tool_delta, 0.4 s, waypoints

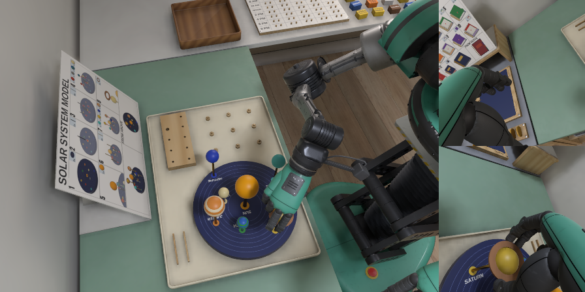R 130 766 310, -10 99 4, -53 -2 -85, 53, tips 15 13 124, 24 81 126, 6 82 125, -10 41 61, -21 40 55. L 294 591 111, 0 100 0, 94 0 35, 96, tips 15 12 123, 21 -106 124, 4 -106 125, -12 -107 122, -28 -104 102. Base. Camera 911, -1 84 54, 100 2 0

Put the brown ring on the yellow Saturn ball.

R500500493500500500485t500504500i500498500m500498500r500500500l500500500 L500500500
